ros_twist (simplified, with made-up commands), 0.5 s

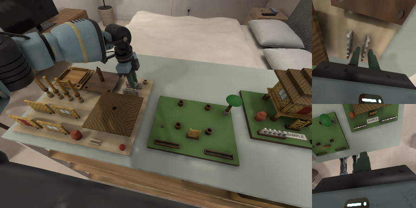R 421 -351 280, 0 -1 -100, -1 -100 1, 0. L 632 208 42, -1 -14 -99, 100 -1 0, 24. Base. Head 11 51. Camera 196 15 464, 61 13 -78, 20 -98 0

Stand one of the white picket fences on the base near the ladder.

right_twist: {linear: {x: 0.000, y: 0.000, z: 0.000}, angular: {x: 0.00, y: 0.00, z: 0.00}}
right_gripper: {position: 0.000}
left_twist: {linear: {x: 0.000, y: 0.000, z: -0.014}, angular: {x: 0.00, y: 0.00, z: 0.00}}
left_gripper: {position: 0.024}
cmd_vel: {linear: {x: 0.000, y: 0.000}, angular: {z: 0.000}}
head: {pan: 0.00, tilt: 0.00}
